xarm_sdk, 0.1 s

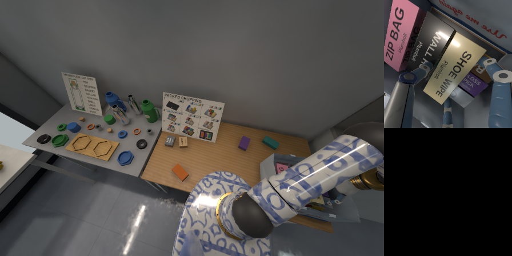R 285 -398 155, -2 30 -95, 2 -95 -30, 108, tips 0 -44 153, 61 36 147, -62 35 147. Base. Camera 9 169 848, 55 14 -83, 26 -97 0
arm.set_servo_cartesian([284.8, -398.3, 154.6, -162.7, 0.6, 1.4])
arm.set_gripper_position(644)
arm.move_thumb(0.0, -43.7, 153.4)
arm.move_index(61.2, 35.7, 147.0)
arm.move_middle(-61.7, 35.1, 146.6)
base.move(0.0, 0.0, 0.0)

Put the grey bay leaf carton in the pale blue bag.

arm.set_servo_cartesian([285.2, -401.6, 162.2, -162.7, 0.6, 1.4])
arm.set_gripper_position(646)
arm.move_thumb(0.0, -43.5, 153.4)
arm.move_index(60.9, 36.1, 146.7)
arm.move_middle(-61.7, 35.1, 146.5)
base.move(0.1, 0.1, 0.0)
